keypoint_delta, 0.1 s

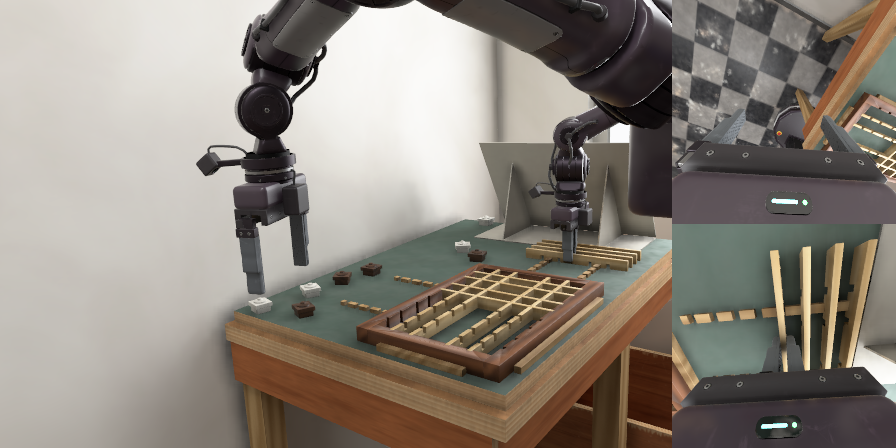R 517 417 1338, -1 100 0, 68 0 74, 7. L -92 225 751, 0 100 0, 41 0 91, 110. Base. Camera 462, -2 22 98, 100 8 0

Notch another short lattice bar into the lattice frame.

R499497500505500506496500495 L500500500 B500500500
